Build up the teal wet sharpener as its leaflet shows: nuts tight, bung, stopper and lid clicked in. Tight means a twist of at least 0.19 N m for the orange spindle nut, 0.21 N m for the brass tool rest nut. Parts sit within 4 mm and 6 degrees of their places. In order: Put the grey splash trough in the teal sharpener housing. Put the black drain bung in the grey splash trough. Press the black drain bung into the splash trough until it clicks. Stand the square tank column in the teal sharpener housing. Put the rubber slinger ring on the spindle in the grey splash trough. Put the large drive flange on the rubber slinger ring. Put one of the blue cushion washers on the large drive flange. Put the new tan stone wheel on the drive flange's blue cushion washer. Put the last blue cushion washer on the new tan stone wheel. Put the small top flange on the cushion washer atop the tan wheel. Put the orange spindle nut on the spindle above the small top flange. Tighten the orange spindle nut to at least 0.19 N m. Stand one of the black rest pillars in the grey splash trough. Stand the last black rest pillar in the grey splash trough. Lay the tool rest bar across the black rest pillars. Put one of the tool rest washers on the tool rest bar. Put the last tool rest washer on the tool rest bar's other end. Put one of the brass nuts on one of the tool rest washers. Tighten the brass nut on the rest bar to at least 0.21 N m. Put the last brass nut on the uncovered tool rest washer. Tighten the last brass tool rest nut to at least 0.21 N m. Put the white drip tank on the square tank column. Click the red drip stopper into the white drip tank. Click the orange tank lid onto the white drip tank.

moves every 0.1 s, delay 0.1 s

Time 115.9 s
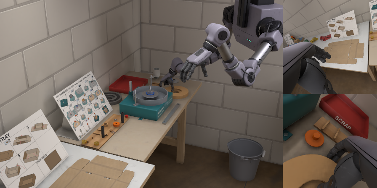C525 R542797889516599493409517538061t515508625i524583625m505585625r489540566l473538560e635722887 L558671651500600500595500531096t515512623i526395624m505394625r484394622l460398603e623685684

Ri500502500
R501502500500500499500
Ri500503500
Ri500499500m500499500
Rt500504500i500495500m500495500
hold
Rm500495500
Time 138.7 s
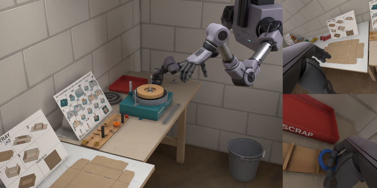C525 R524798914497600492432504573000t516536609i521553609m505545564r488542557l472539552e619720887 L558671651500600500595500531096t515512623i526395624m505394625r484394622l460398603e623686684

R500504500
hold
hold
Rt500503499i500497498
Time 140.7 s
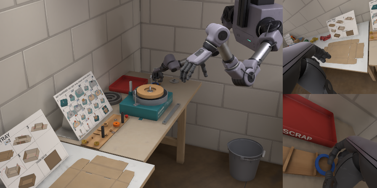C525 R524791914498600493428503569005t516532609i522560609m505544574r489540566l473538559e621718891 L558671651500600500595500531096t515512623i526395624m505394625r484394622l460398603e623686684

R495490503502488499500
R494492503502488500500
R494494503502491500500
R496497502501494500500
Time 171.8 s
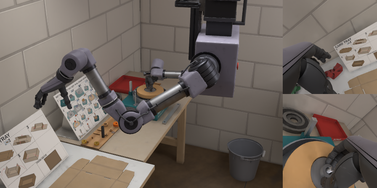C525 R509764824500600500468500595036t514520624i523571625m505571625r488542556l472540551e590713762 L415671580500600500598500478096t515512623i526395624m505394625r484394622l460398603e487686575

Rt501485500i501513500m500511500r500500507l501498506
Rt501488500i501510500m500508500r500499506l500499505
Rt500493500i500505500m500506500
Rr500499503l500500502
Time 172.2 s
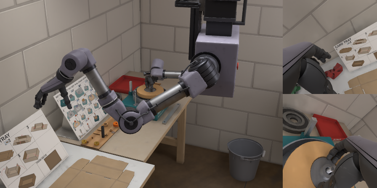C525 R509764824500600500468500595055t515511624i523580625m505581625r489540565l473538558e590713762 L415671580500600500598500478096t515512623i526395624m505394625r484394622l460398603e487686575

Rl500500501
R500496500
R500489500t500493499i500505500
R498482498500498500500i500503500m500499500
R495479495500493500500t500503500i500498500m500498500
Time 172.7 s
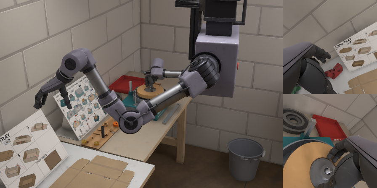C525 R509761824500600500468500595064t515506624i524584625m505584625r489540566l473538559e591711764 L415671580500600500598500478096t515512623i526395624m505394625r484394622l460398603e487686575

R488481490501488499500t500506501m500497500
R480485481500485499500t500507501i500497500
R471491472500483499500
R467497466500482500500
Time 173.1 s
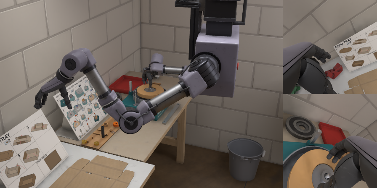C525 R503753818501600501451499587056t515511625i524582625m505581625r489540566l473538559e589712763 L415671580500600500598500478096t515512623i526395624m505394625r484394622l460398603e487686575

R465502463499482500500
R465505462499483500500
R464507461500483501500
R466511461500483501500
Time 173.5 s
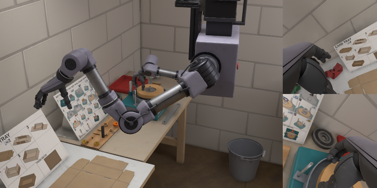C525 R486755799501600501428500569054t515512625i524582625m505581625r489540566l473538559e578720752 L415671580500600500598500478096t515512623i526395624m505394625r484394622l460398603e487686576

R469515462499484500500
R470519462499485500500
R471522463499485500500
R473525464499485500500
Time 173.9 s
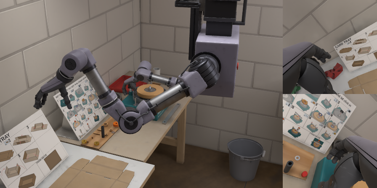C525 R475761785501600501415500553054t515512625i524582625m505581625r489540566l473538559e568725738 L415671580500600500598500478096t515512623i526395624m505394625r484394622l460398603e487686576

R474528465499486501500
R475530466500486501500
R476530468500486501500
R477528473500487500500
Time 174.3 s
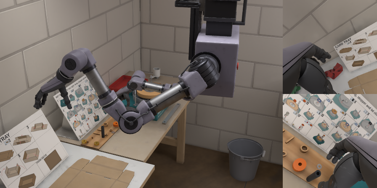C525 R464774770501600500406500533054t515512625i524582625m505581625r489540566l473538559e559726728 L415671580500600500598500478096t515512623i526395624m505394625r484394622l460398603e487686576

R482523480500490500500
R487518486500493501500
R493511492500496501500
hold
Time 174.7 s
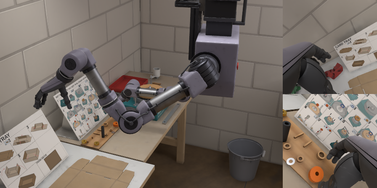C525 R456783761500600500402500520054t515512625i524582625m505581625r489540566l473538559e553724724 L415671580500600500598500478096t515512623i526395624m505394625r484394622l460398603e487686576

R499500500
hold
hold
R500508501
R500516501
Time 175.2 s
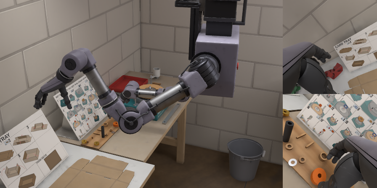C525 R456784762500600500402500520054t515512625i524582625m505581625r489540566l473538559e552724724 L415671580500600500598500478096t515512623i526395624m505394625r484394622l460398603e487686575

R500520500
R500520500
R501517500
R500514500
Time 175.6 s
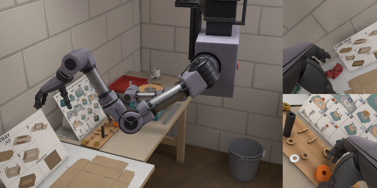C525 R456792762500600500402500520054t515512625i524582625m505581625r489540566l473538559e550723724 L415671580500600500598500478096t515512623i526395624m505394625r484394622l460398603e487686575

R500510500
R500506500
R500504500
hold
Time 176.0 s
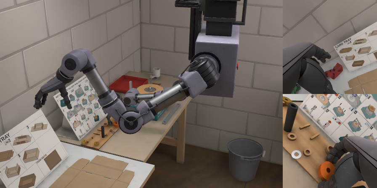C525 R456796762500600500402500520054t515512625i524582625m505581625r489540566l473538559e549723724 L415671580500600500598500478096t515512623i526395624m505394625r484394622l460398603e487686575

hold
hold
Ri500498500m500498500
Rt500504500i500495500m500495500
hold
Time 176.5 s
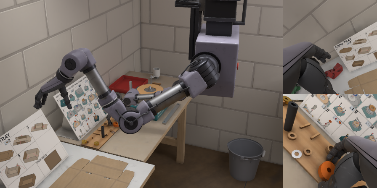C525 R456796762500600500402500520052t515513625i523580625m505579625r489540566l473538559e549723724 L415671580500600500598500478096t515512623i526395624m505394625r484394622l460398603e487686575

Rt500504500i500495500m500495500
Rt500504500i500495500m500495500
Rt500504500i500495500m500495500
Rt500504500i500495500m500495500
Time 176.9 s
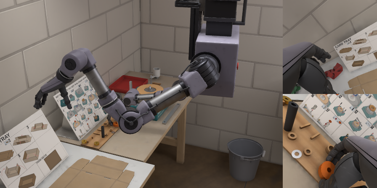C525 R456796762500600500402500520039t515518625i523573625m505572625r489540566l473538559e549723724 L415671580500600500598500478096t515512623i526395624m505394625r484394622l460398603e487686575

Rt500505500i500495500m500495500
Rt499500500i500500501m500495500
Rt500503500i500499500m500499500
Rt500507499i500497499m500498499r500500499l500500499
Rt501510498i500496499r500500497l500500497
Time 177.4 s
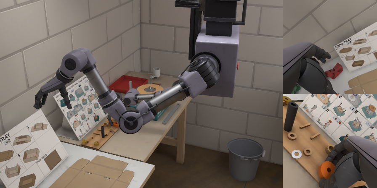C525 R456796762500600500402500520036t515519625i523571625m505570625r489540565l473538559e549723724 L415671580500600500598500478096t515512623i526395624m505394625r484394622l460398603e487686575

R500499500t501508498i500497499
R500492500t501508498i500496499m500497498r500500497
R500484500500499500500m500496499r500500497l500500498
R500474500499495500500m500496499l500500498
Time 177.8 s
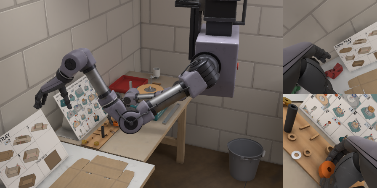C525 R456791762500600500402500518036t515520624i523571625m505570625r489540561l473538556e550723724 L415671580500600500597500478096t515512623i526395624m505394625r484394622l460398603e487686575

R500467500499491500500r500500497l500500498
R502457506500489500500t500509499r500501497l500501498
R506452512500488500500t501510498i500495499m500495498l500501498
R513452520499487500500t501511498i500494499r500501497l500501498
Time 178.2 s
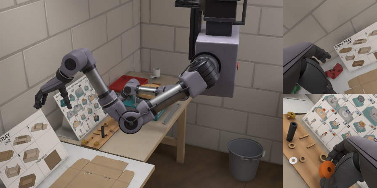C525 R457776764500600500400500505035t515520624i523571625m505570625r488541558l473538553e554724729 L415671580500600500598500478096t515512623i526395624m505394625r484394622l460398603e487685575

R518455528499486500500t501512498m500494498r500501498l500501498
R523460533499487500500
R525464535499488500500
R528467537499489499500
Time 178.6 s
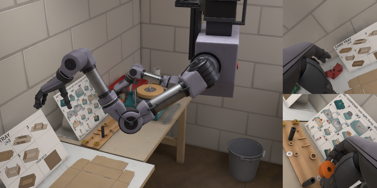C525 R466759776499600500401499486035t515520624i523571625m505570625r488542556l472539551e562719748 L415671580500600500597500478096t515512623i526395624m505394625r484394622l460398603e487685575

R528469539500489499500
R531471540500489499500
R532476540499489499500
R535482540499490499500
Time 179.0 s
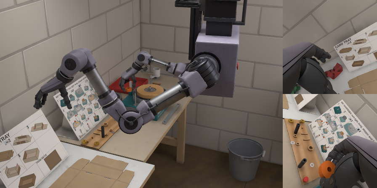C525 R479747793501600500405501470035t515520624i523571625m505570625r488542556l472539551e573707767 L415671580500600500597500478096t515512623i526395624m505394625r484394622l460398603e487685575

R536486541499490499500
R538491541500489499500
R539495540500489500500
R541502538500489500500
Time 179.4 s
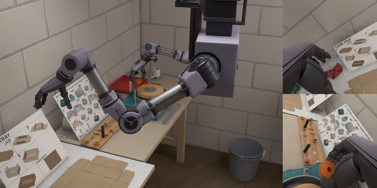C525 R494743810501600500411501455035t515521624i523571625m505570625r488542556l472539551e582694779 L415671580500600500597500478096t515512623i526395624m505394625r484394622l460398603e487685575

R541507537500489500500
R533514528500490500500
R524520519500490501500
R512521508
